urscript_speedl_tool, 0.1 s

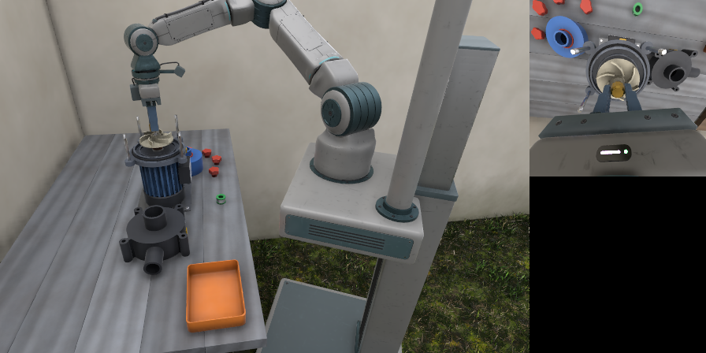R -304 389 902, -1 100 -1, 36 -1 -93, 25. Base. Camera 1401, 1 52 85, 100 -2 0

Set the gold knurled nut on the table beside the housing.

speedl(in_tool([-0.011, 0.015, -0.088, 0.01, -0.01, 0.33]), a=5)
rq_move(221)
set_base([0.000, 0.000, 0.00])
